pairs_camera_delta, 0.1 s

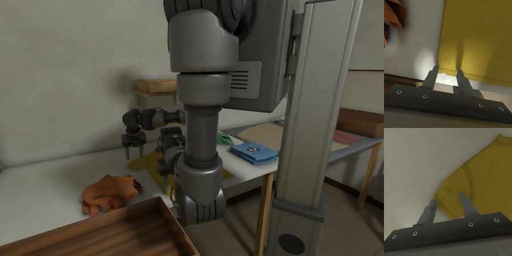R -289 141 1001, -8 90 43, 88 -14 46, 54. L -76 231 777, 0 96 30, 88 -14 46, 44. Base. Camera 1234, 0 -96 -29

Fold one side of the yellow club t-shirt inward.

R: position x=-5 y=+24 z=+4 rotation rx=-1.5 ry=+0.1 rz=-0.6 | L: position x=+0 y=+11 z=+3 rotation rx=-0.2 ry=-0.1 rz=+0.4 | base forward=+0 left=+0 turn_left=+0.0
